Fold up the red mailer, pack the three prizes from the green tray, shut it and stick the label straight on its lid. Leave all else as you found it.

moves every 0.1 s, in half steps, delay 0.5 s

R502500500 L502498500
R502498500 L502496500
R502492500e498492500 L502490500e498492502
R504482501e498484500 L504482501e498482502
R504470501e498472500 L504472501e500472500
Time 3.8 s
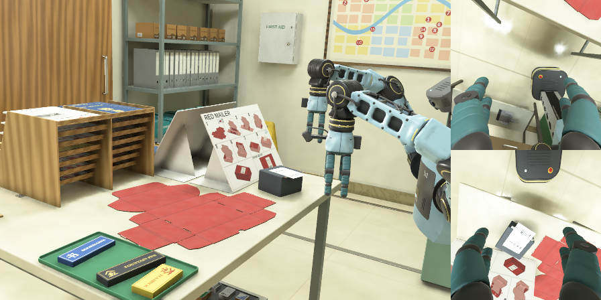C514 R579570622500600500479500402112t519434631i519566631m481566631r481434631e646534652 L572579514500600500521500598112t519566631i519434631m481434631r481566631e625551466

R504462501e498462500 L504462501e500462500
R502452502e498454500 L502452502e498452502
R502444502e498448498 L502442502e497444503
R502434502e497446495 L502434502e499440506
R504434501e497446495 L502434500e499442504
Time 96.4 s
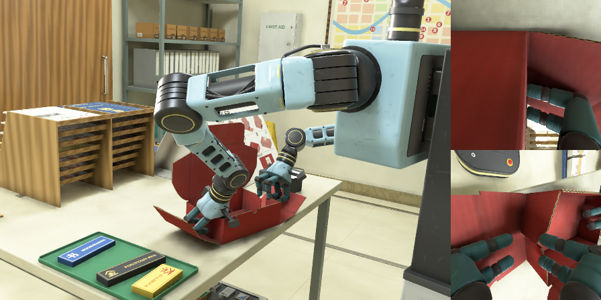C514 R537617576463585464439448440030t519478609i519525609m481524610r481476610e631550585 L490623533467588535427500431000t519506608i519493608m481494607r481506607e481527460

R511528498523498481500t500505500m500495500r500505500
R511530498521498480500t500505500m500495500r500505500
R512532501523498481500t500505500m500495500r500505500
R514532501521498482500t500505500m500495500r500505500
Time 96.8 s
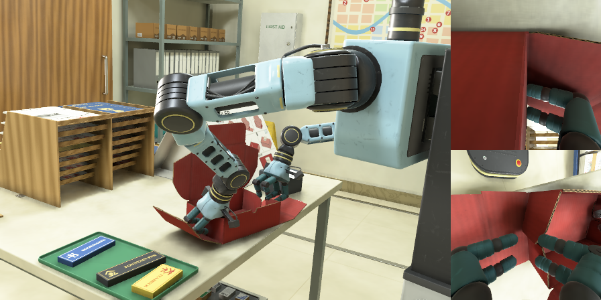C514 R537617576470591470435458437022t519484609i519523606m481519609r481480609e628549585 L490623533466587535427500431000t519506608i519493608m481494607r481506607e481527460

R516534504522498483500t500505500m500495500r500505500
R516534504521500482500t500504500m500495500r500505500
R516536504520500484500m500495501r500505500
R518538504520500484500m500496501r500505500
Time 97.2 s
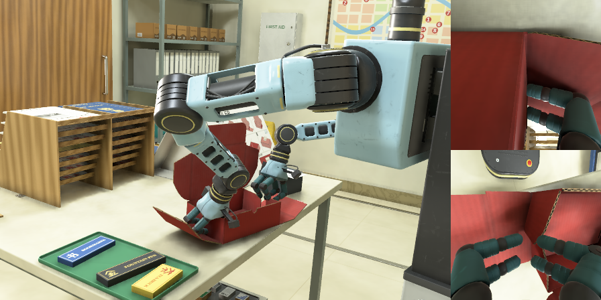C514 R537617576479595478432469434015t519489609i519521604m481514609r481485609e624549586 L490623533466587535427500431000t519506608i519493608m481494607r481506607e481527460

R518538504520498484500i500503505m500499502r500502500
R519538506519498482500t500505496i500495501m500496498r500507494
R519538506518498484500t500509492i500488497m500491493r500513487
R511528507513500487500t500509492i500485492m500492499r500514486
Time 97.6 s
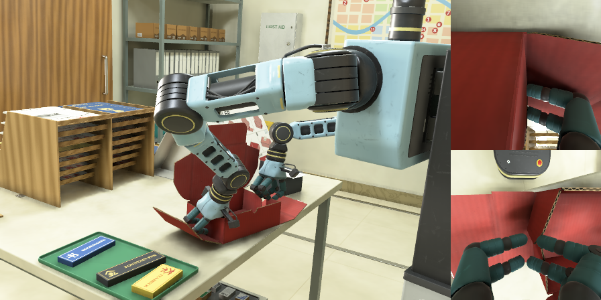C514 R538617577487598486430481432010t519495609i519521604m481508607r481491609e620548586 L490623532467587535427500431000t519506608i519493608m481494607r481506607e481527461

Rt500506495i500489493r500515486
Rt500506496i500489494m500493502r500516486
Rt500507496i500488493r500516484
Rt500507495m500497505r500517483
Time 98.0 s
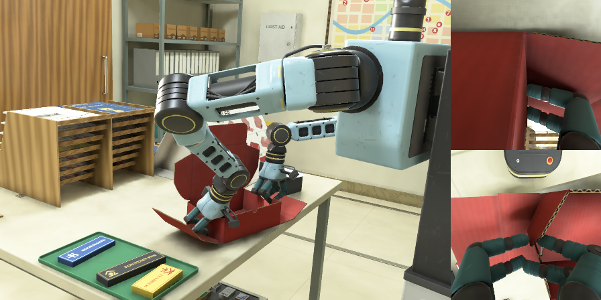C514 R540619577494600496429493430002t519500606i519518606m481503599r481493609e617548585 L490623532467587535427500431000t519506608i519493608m481494607r481507607e481527461

Rt500508495i500487492m500497505
R505520503t500504498i500493497m500499504r500509492
R506516501t500499500i500499500m500502501r500499500
R506512501t500498500i500502500m500504502r500497500
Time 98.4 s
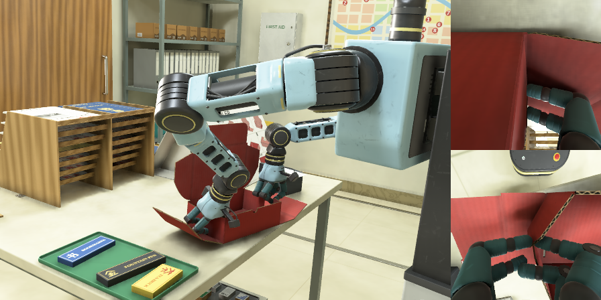C514 R540619578496600499429497430000t519501605i519517605m481496595r481495610e616548585 L490623532467587535427500431000t519506608i519493608m481494607r481506607e481527460

R506508501t500496500i500503500m500506502r500496499
R504504501t500499500i500501500m500504502r500499499
R504500501t500498500i500502500m500505501r500498499
R502490500t500487502i500506505m500515506r500490498 L500502500
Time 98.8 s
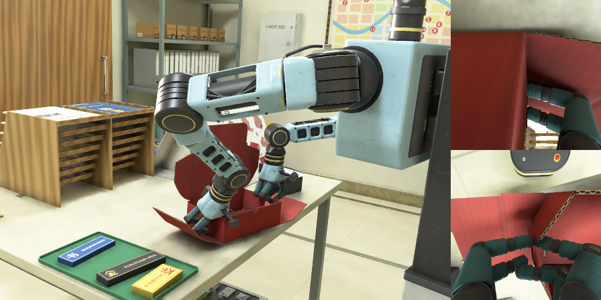C514 R540619578497600499428497430000t519501605i519517605m481494594r481495611e616548585 L490623532467587535427500431000t519506608i519493608m481494607r481506607e481527460

R502478500t500486503i500507506m500521510r500491498 L500506500
R502460500498500498500t500485502i500511509m500526510r500490498 L500510500
R506442501498500500500t500490501i500506504m500525508r500493499 L502512498
R511426505493500505500t500494501i500501500m500509504 L502512498
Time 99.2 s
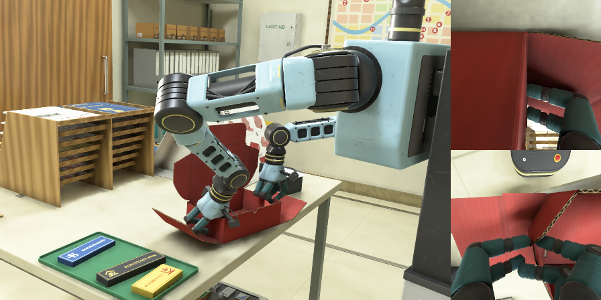C514 R540619578497600499429497430005t519498605i519520605m481498596r481491611e616548585 L490623533467588535427500431000t519506608i519493608m481494607r481507607e481527460

R520416513487500511500i500497497m500500502 L503514497
R521426515487500513500i500495496m500498501 L502516498
R516452512490500510500i500494497
Lt500490492m500514488r500485488
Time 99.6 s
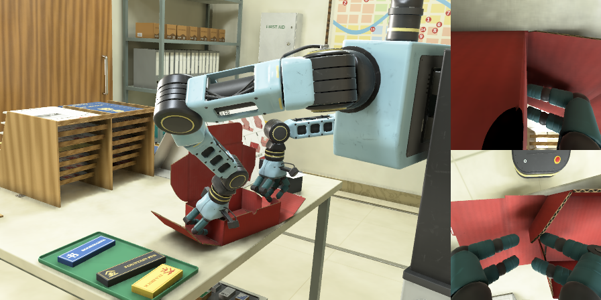C514 R540615578498600499429498430029t519483608i519528613m481519606r481481609e617547586 L489624533467588535427500431000t519506607i519494607m481494607r481507608e481528460

Rm500499500
Ri500499500
hold
R500500500
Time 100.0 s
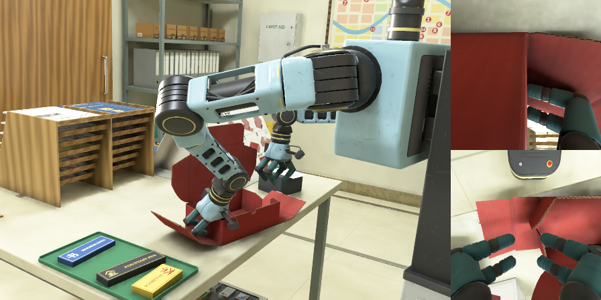C514 R543601580491599493429489431030t519479609i519525610m481523609r481478609e624542589 L490625533467587535427500431000t519506607i519494607m481494607r481506607e481529461

hold
R504500499t500497500i500502500m500502500r500498500
R512502494502500498500
R520502492503500497500t500496501i500504501m500504501r500496501
R525504491505500495500e513492505
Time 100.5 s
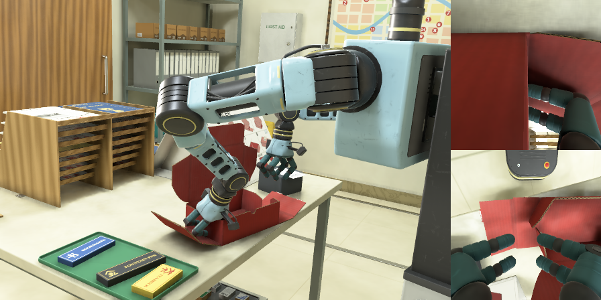C514 R543601581491599492429488431027t519479609i519522609m481522609r481478609e624542590 L490625533467587535427500431000t518506607i519494607m481494606r481506607e481529461

R525504491t500497502i500503502m500503502r500497502
R525504491503500495500t500498502r500498502
R525502491503500495500t500496503i500504503m500503503r500497503
R525502491503500495500
R525502491503500497500t500494505i500507505m500507505r500494505
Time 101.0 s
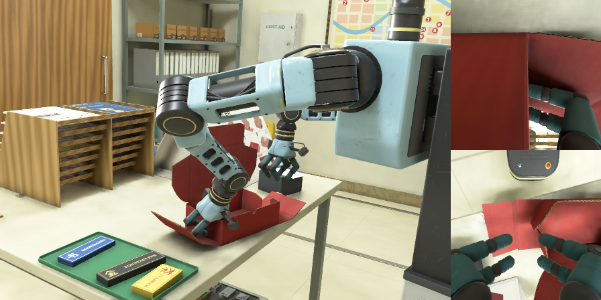C514 R546601580492599493429490431034t519475610i519525610m481525610r481475610e626541590 L490625533467587535427500431000t518506607i519494607m481494606r481506607e481529461

R527504492503500497500
R525504489505500497500t500492506i500508506m500508506r500492506
R525504489505500495500
R525504491t500494507i500507508m500507508r500493508
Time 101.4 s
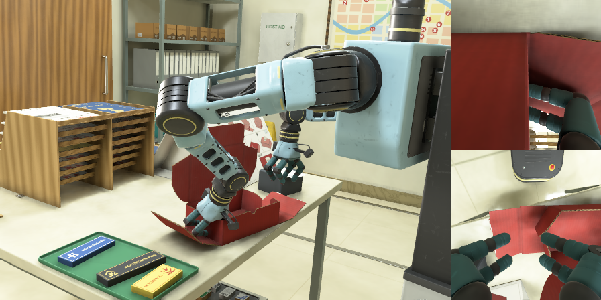C514 R550601579495600495429493430040t519472613i519528612m481528613r481472613e629540590 L490625533467587535427500431000t518506607i519494607m481494606r481506607e481529461

R525506491503500495500m500504506
R522512493t500497508i500505509m500505509r500495509
R518520494503500497500t500497506
R513528495t500495506i500505506m500505506r500495506 Li500516483m500514489r500486489
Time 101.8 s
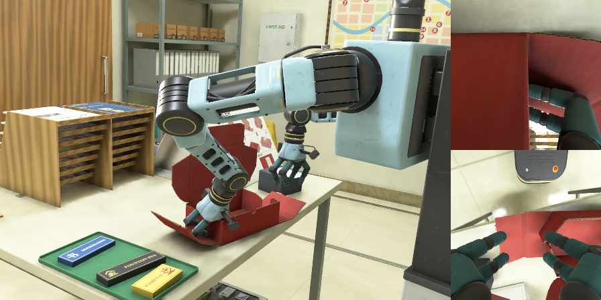C514 R554602577497600498428496430056t519463619i519536618m481536619r481464618e631540590 L490625533467587535427500431000t518506607i519494607m481494606r481506607e481529461

R507538495
R503546497500500498500t500495502i500505502m500505502r500495502
R500552498
R492546500
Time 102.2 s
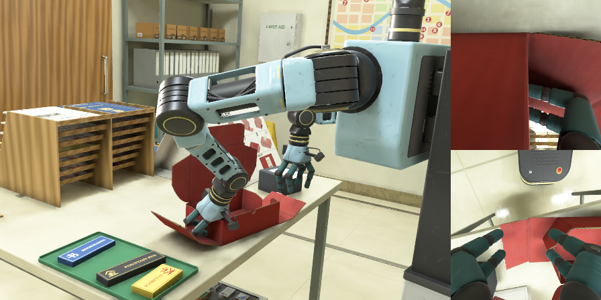C514 R558604576499600499428499430068t519458628i519542627m481542628r481458628e634540590 L490625533467587535427500431000t518506607i519494607m481494606r481506607e481529461

R475532502
R459516501
R445506498
R440502492
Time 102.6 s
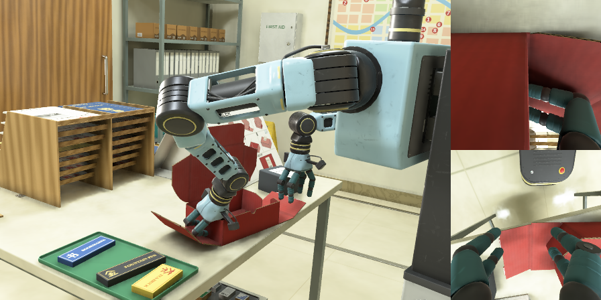C514 R559611576500600500428500430079t519452631i519547631m481548631r481452631e633543589 L490625533467587535427500431000t518506607i519494607m481494606r481506607e481529461

R437500490
R438498484m500501500
R441498478
R452498466
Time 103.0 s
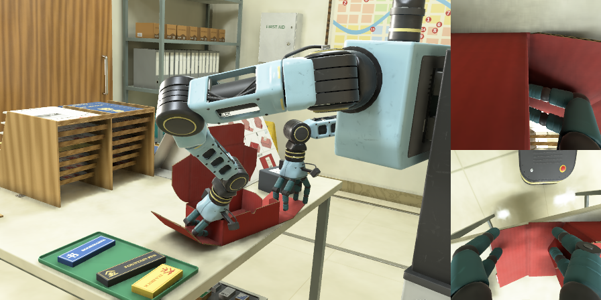C514 R554615576500600500428500430080t519452631i519548631m481548631r481452631e628545588 L490625533467587535427500431000t518506607i519494607m481494606r481506607e481529461

R467498457i500502500
R483498451
R497500450 Lt500490491m500514490r500486490
R502488466
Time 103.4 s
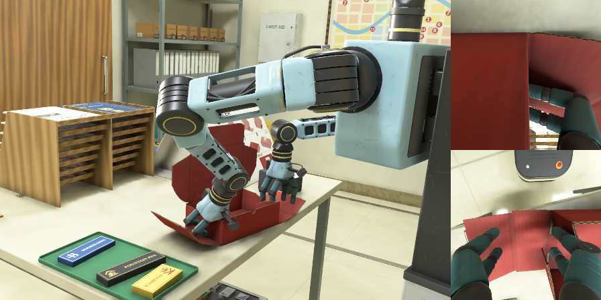C514 R545615575500600500428500430079t519452631i519548631m481548631r481452631e620547587 L490625533467587535427500431000t518506607i519494607m481494606r481506607e481529461

R499468496
R496442519t500505499i500495499m500495499r500505498
R499422531
R504422536498498502500t500510490i500487486m500487486r500515485e513462524
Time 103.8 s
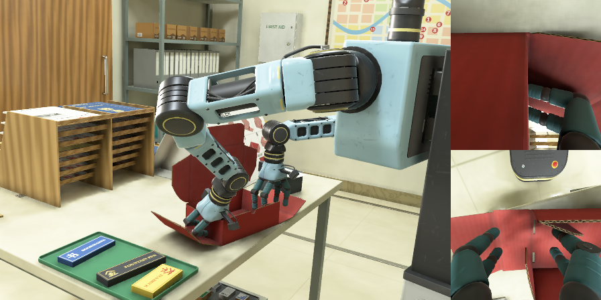C514 R540615567500600500428500430080t519452631i519548631m481548631r481452631e613549584 L490625533467587535427500431000t518506607i519494607m481494606r481506607e481529461

R511440543494498507500t500516482i500483482m500483482r500516483
R514468556490500510500r500514485
R516490565487500513500t500510488i500490488m500490488r500509489
R513502558487500513500t500502498i500500499m500500499r500499500
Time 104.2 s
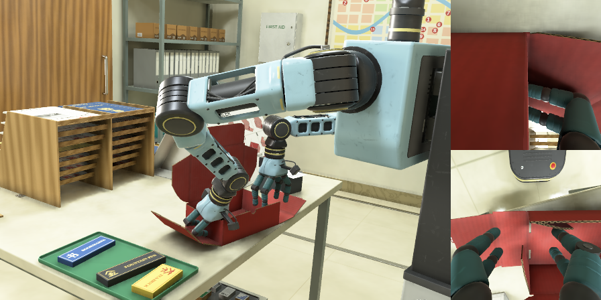C514 R539608568500600500428500430073t519456631i519545631m481545631r481455630e614547585 L490625533467587535427500431000t518506607i519494607m481494606r481506607e481529461

R508504537t500504498i500493497m500493497r500507497
Rt500502497i500498497m500498497r500502497
Rt500502497i500498497m500498497r500502497
Ri500499498m500500498r500500498
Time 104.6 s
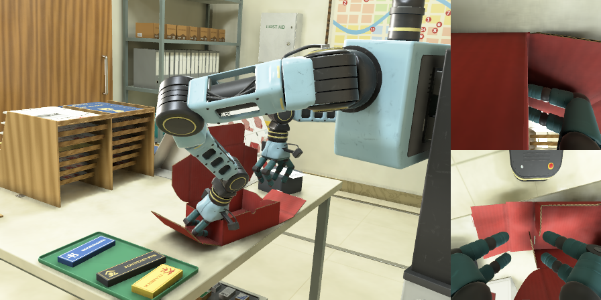C514 R541600576495600495429493430040t519472613i519528613m481528613r481472613e620542589 L490625533467587535427500431000t518506607i519494607m481494606r481506607e481529461

Rt500504498i500494497m500494497r500506497
R502500500t500507497i500490495m500490495r500510495
R512506511t500504498i500494497m500494497r500506497
R524512522500502500500t500498502i500502502m500502502r500498502
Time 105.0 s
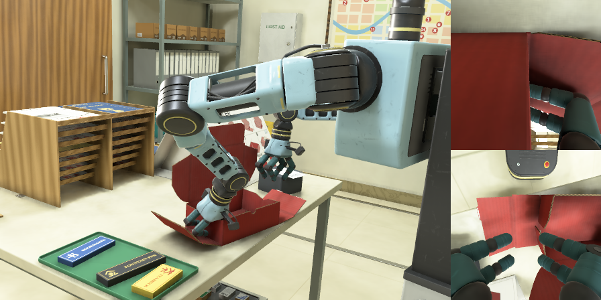C514 R542601581491599491429487430033t519475610i519525611m481525611r481475611e623542589 L490625533467587535427500431000t518506607i519494607m481494606r481506607e481529461

R534518530t500493504i500509505m500509505r500491505
R537520535498502502500t500495502i500508503m500507503r500493503
R538522533t500495503i500507503m500507503r500493503
R536522533m500504502
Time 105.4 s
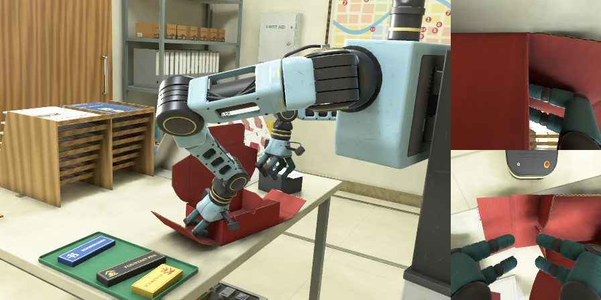C514 R542601581491599492429488430021t519480607i519518607m481518607r481482607e624542589 L490625533467587535427500431000t518506607i519494607m481494606r481506607e481529461

R532528530500500502500t500494505i500506505m500506505r500494505
R525534524t500494504i500507505m500507505r500493505
R521544517497500503500t500493505i500507505m500507505r500493505
R514550511497500503500t500494504i500506504m500506504r500494504
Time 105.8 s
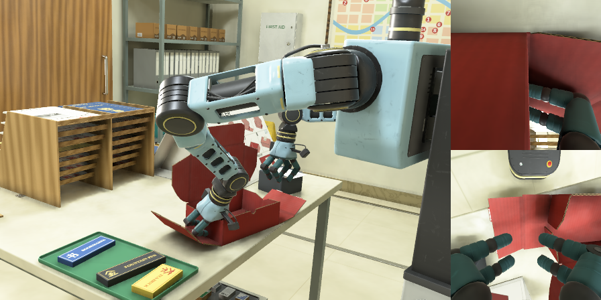C514 R548604587490599491429486431035t519474611i519526611m481525611r481475611e629541590 L490625533467587535427500431000t518506607i519494607m481494606r481506607e481529461

R509556506t500496503i500504503m500504503r500496503
R505558503498500502500
R502560500
R497556495500500502500
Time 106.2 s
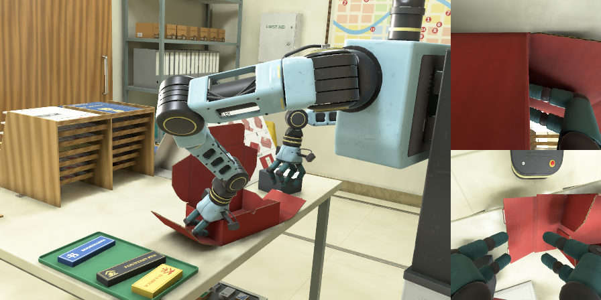C514 R552609591489599490429485431047t519468615i519532615m481532615r481468615e633541590 L490625533467587535427500431000t518506607i519494607m481494606r481506607e481529461

R482540481
R467518466
R461492462 Li500516482m500513491r500486491
R463474465
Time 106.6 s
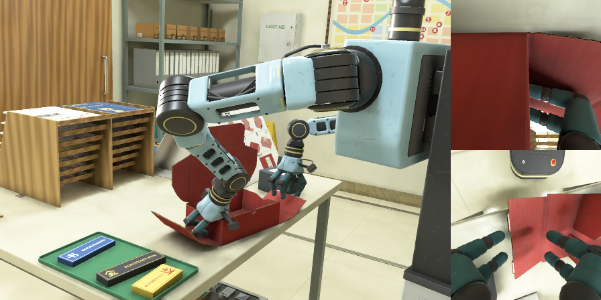C514 R554619592488599488429483431057t519463619i519536619m481537619r481463619e633545588 L490625533467587535427500431000t518506607i519494607m481494606r481506607e481529461

R471456473
R477444476e487484511
R480436479
R478436479
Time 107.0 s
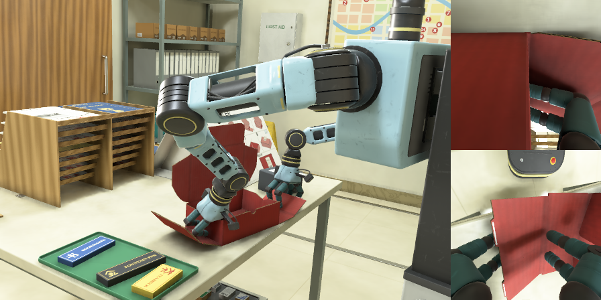C514 R550624588487598488429483431057t519463619i519537619m481537619r481463619e630548586 L490625533467587535427500431000t518506607i519494607m481494606r481506607e481529461

R475438474
R470442471
R464444467 Li500515487m500515487r500485486
R463450463
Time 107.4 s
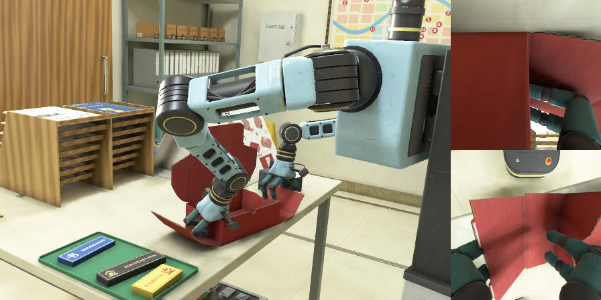C514 R546617585487598488429483431057t519463619i519537619m481537619r481463619e628547587 L490625533467587536427500431000t518506607i519494607m481494606r481506607e481529461

R460456460t500501500
R456462457t500502499
R453466454r500502499
R450472452
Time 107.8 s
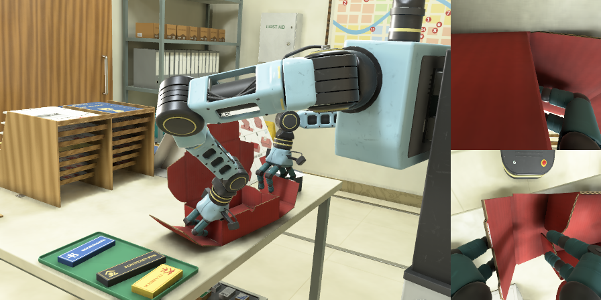C514 R542607581487598488429483432058t519462619i519537619m481537619r481463619e626544588 L490625533467587536427500431000t518506607i519494606m481494606r481506607e481529461

R450480452r500502499
R450488452t500501500
R452494452
R459498456t500507494i500492494m500492494r500508494
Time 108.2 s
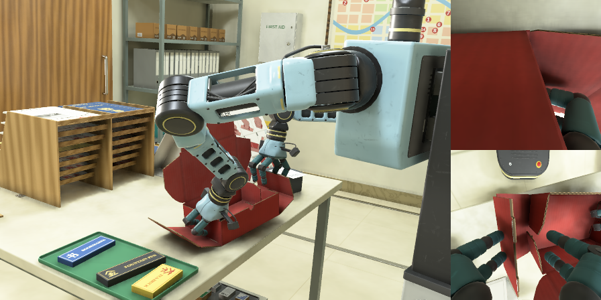C514 R536600575487599488429483432058t519462619i519537619m481537619r481462619e620544588 L489624533467587536427501431000t519506607i519494607m481495605r481507606e481528460

R486498482t500507494
R517498514t500506495
R544498541t500504499i500494498m500494498r500506498
R554500551t500501500i500499500m500499500r500501500
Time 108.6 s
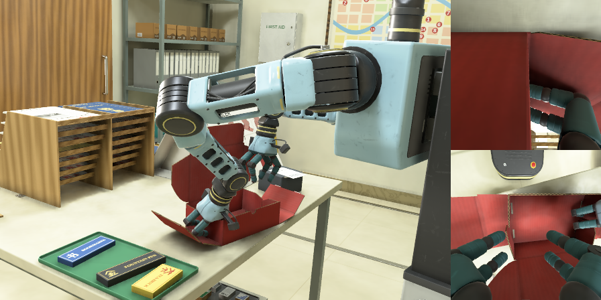C514 R527596567488599488429483431056t519464618i519537619m481537619r481464618e611544586 L490625533467588535427500431000t518506607i519494607m481495605r481507606e481529461

R557498554i500500499m500500499
R556492552t500499500i500501500m500501500r500499500
R557472554t500502499i500497499m500497499r500503499e559472522
R554458551t500499500i500501500m500501500r500499500 Lt500490492i500515486r500485488
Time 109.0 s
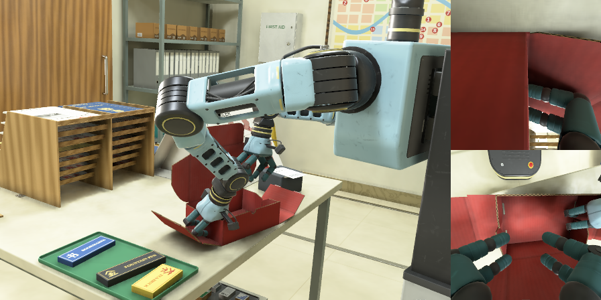C514 R526596566487598488429483431040t519472613i519528613m481528613r481472613e609544586 L490625533467588535427500431000t518506607i519494607m481495605r481507606e481529461

R541462538t500502499i500496498m500496498r500504498
Rt500499500i500501500m500501500r500499500
Rt500502499i500497499m500497499r500503499
Rt500499500i500502500m500501500r500498500
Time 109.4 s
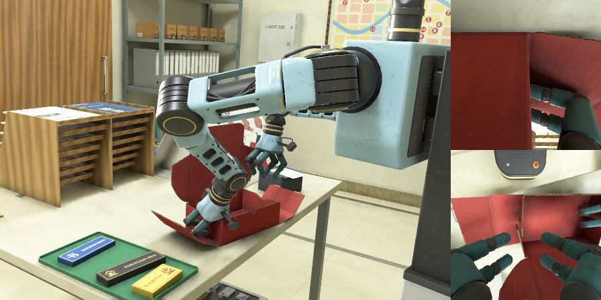C514 R536595575487598488429482431039t519473613i519528613m481528613r481473613e619542589 L490625533467588535427500431000t518506607i519494607m481495605r481507606e481529461

hold
R500498498i500502500m500502500
R502504502506502499500t500497502i500503502m500504502r500496502
R500512510516502500500m500503502r500497502
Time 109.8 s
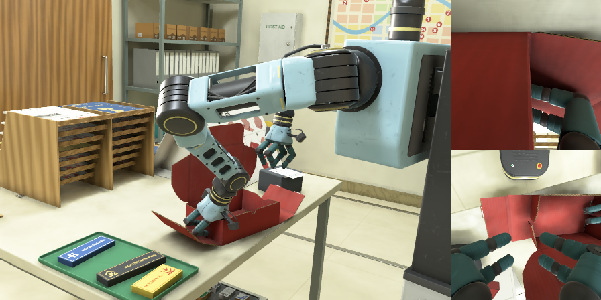C514 R541590580487598488429482431036t519473612i519526612m481526612r481474612e624539591 L490625534467588535427500431000t518506607i519494607m481495605r481507606e481529461

R500522518527504498500t500494505i500507505m500507505r500493505
R501526523533504497500t500495504
R501528523535504498500t500492506i500508506m500508506r500492506
R501528523535504498500
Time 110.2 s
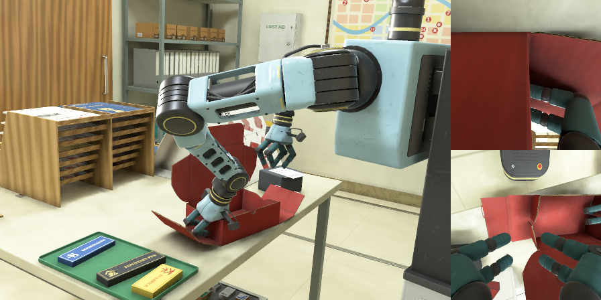C514 R541590580487598488429483431039t519473612i519527612m481527612r481473612e624539591 L490625533467588535427500431000t518506607i519494607m481495605r481507606e481529461

R501530523535504498500t500494507i500506508m500506508r500494508
R503530523533504497500m500504506
R501532521531504497500t500498509i500505510m500505510r500495510
R502538519527504498500t500497507m500504507
